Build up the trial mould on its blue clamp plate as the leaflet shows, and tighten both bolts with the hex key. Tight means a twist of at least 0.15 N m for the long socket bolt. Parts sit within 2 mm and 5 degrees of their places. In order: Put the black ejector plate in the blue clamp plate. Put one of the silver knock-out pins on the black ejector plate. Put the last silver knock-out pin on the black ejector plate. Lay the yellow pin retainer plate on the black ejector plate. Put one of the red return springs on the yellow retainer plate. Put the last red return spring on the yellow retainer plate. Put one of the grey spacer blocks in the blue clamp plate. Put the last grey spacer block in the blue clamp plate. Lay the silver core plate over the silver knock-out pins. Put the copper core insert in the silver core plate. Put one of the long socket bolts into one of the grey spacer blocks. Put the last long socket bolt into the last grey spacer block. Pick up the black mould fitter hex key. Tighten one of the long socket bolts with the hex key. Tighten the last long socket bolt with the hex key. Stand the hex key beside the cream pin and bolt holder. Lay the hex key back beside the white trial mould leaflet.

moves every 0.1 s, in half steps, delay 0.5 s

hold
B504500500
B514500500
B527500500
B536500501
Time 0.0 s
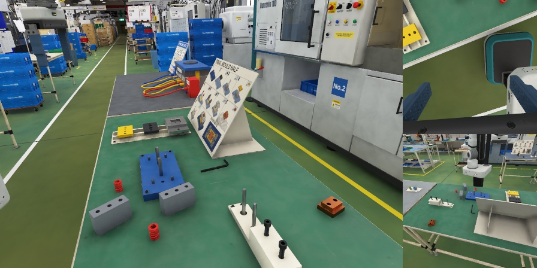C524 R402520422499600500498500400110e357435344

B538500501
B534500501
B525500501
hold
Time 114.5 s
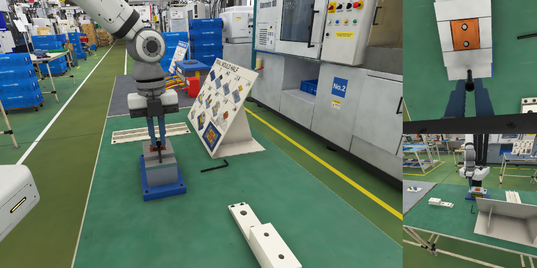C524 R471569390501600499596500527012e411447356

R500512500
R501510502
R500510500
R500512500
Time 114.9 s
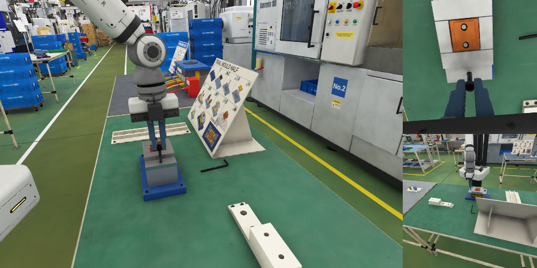C524 R471571390500600499596500527012e413448356

R500512500
R500512500
R500512500
R500512500
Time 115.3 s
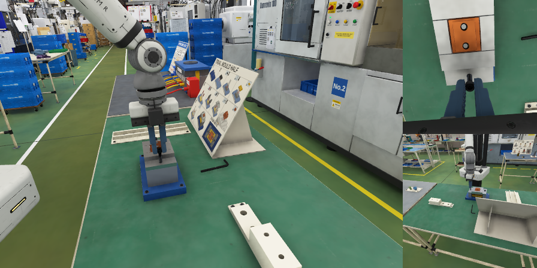C524 R471574390501600499596500527012e414449357

R500512500
R500512500
R500512500
R500512500
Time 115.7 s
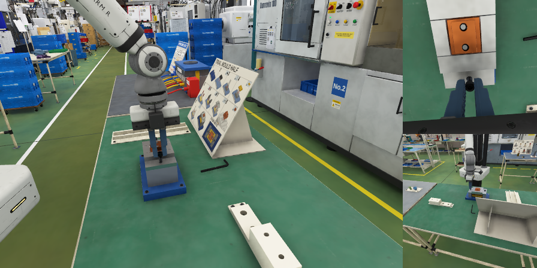C524 R470576390501600499596500527012e415450358

R500508500
R500500500500500500500
hold
hold
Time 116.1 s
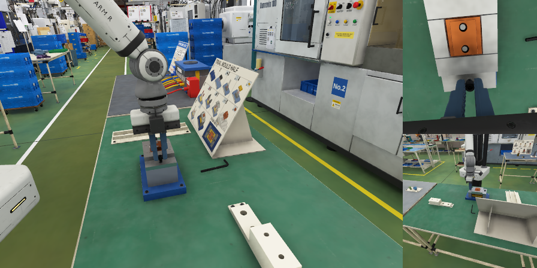C524 R470579390501600499596500527012e417451359

hold
hold
hold
R503500501500500500511
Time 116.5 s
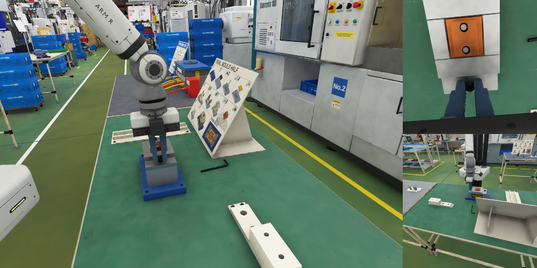C524 R470580390500600499596500526012e417451359

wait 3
R500498500
R504480502500494500500
R511458507499488498500
R530458517499470498500
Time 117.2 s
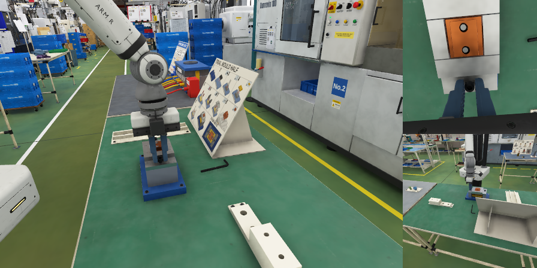C524 R471580390500600499596500527023e417451359

R543474527497448499505
R556494533497436499500
R557502535497432499500
R556506533499432498500
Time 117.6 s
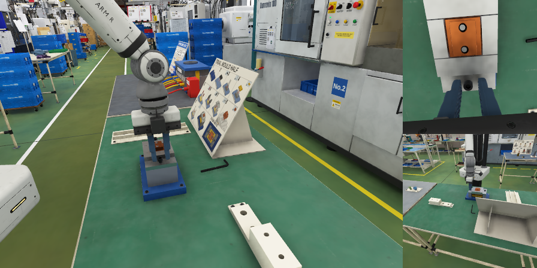C524 R472576391500600499595500530023e416450358

R556508533499432498500
R556512533498432497500
R555514534498432497500
R555520534500432496500
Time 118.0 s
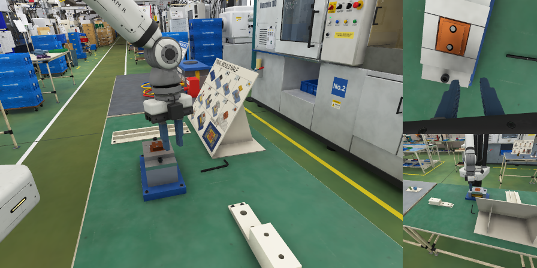C524 R482573397502600498576500565028e420454361

R555524534501432497500
R556530533501432497500
R557536535501432497500
R551550532501442497500
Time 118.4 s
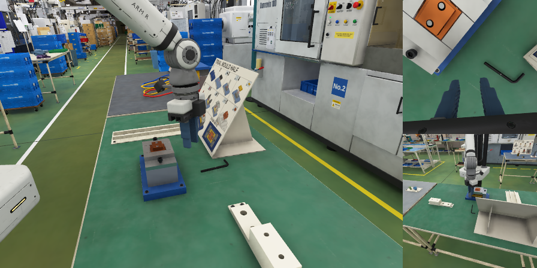C524 R493575404504600498538500593028e427460366

R542564525501456497500
R524566516501474497500
R509554506
R500530500
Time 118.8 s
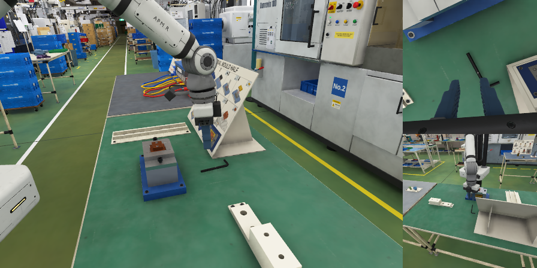C524 R504581411506600501491500600028e435470370

R499512498500500500500
hold
hold
hold
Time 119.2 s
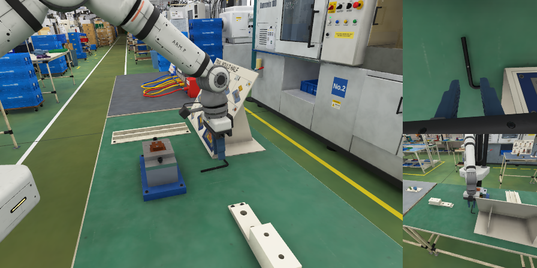C524 R510593414506600502470500595028e441480374

R498500501500500500492
R498506501
R497510499
R499512498
R499512498
R499512498
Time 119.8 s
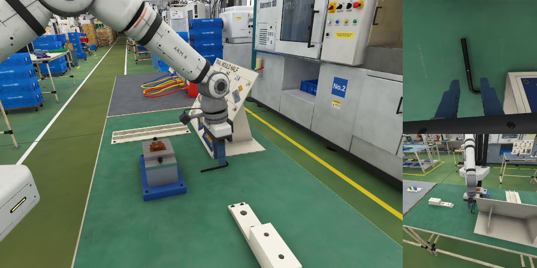C524 R510595414506600502470500595028e442481374

R497512499
R499512498
R499512498
R500512500
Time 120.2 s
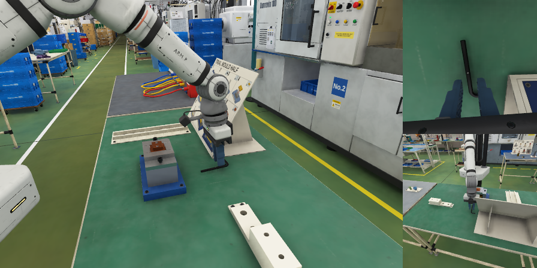C524 R510597414506600502470500595020e442482374

R500512500
R500512500
R500500500
hold
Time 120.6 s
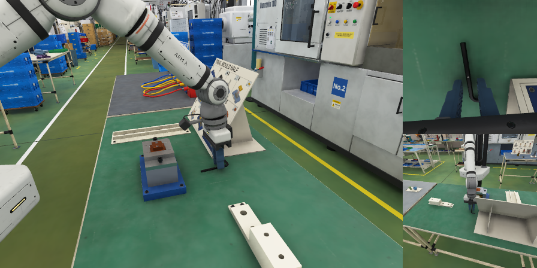C524 R509600414506600502470500595020e443483375

hold
hold
hold
hold
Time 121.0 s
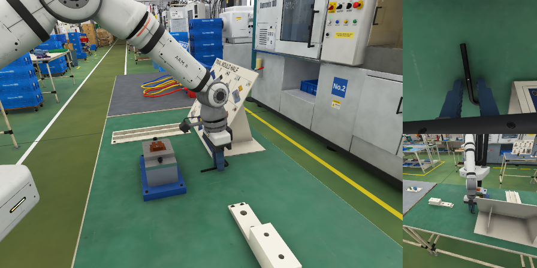C524 R509601414506600502470500595020e443484375

R500500500500500500492
hold
R500498500
R499498498
hold
R500498493500506500500
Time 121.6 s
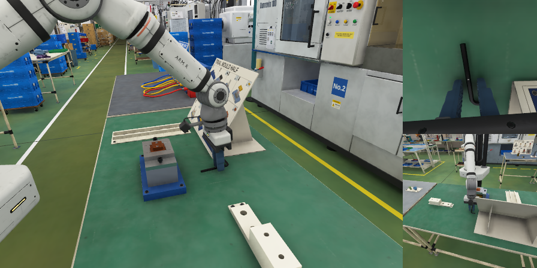C524 R509601414506600502470500595020e443484375

R504498483500514500500
R507500477499516506500
R507500477499516513500
R504500481497514518500
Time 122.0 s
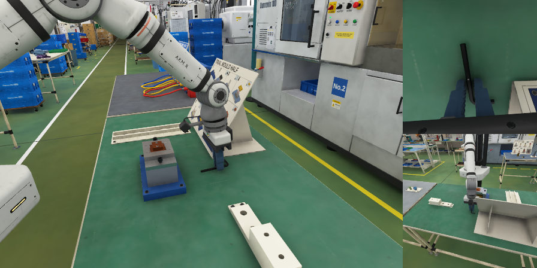C524 R509601414506600502470500595012e443483375

R502500485495512522500
R501498490496508524500
R501498494494504525500
R501496497497502525500
